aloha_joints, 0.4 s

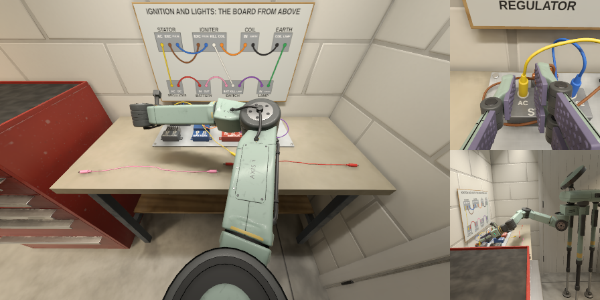R joints 20 108 -94 101 -138 77 91, 883 258 86, 90 -1 -44, 0 -100 1, 20. Torso joints 485. Base. Head 0 43. Camera 239 0 439, 73 0 -68, 0 -100 0
[0.354, 1.881, -1.642, 1.760, -2.404, 1.348, 1.593, 0.17, 0.485, 0.000, 0.000, 0.000, 0.001, 0.750]

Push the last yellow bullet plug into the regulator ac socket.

[0.459, 1.894, -1.408, 1.804, -2.110, 1.478, 1.224, 0.50, 0.485, 0.000, 0.000, 0.000, 0.001, 0.750]
